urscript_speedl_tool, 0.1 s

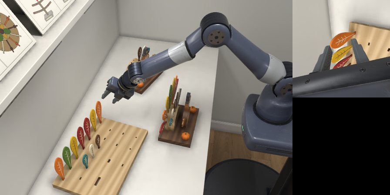R -167 911 983, -58 79 20, 81 58 6, 44. Base. Camera 1096, 0 68 74, 100 0 0

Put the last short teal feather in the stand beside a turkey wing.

speedl(in_tool([-0.220, -0.086, 0.021, 0.07, 0.08, -1.23]), a=5)
rq_move(153)
set_base([0.000, 0.000, 0.00])
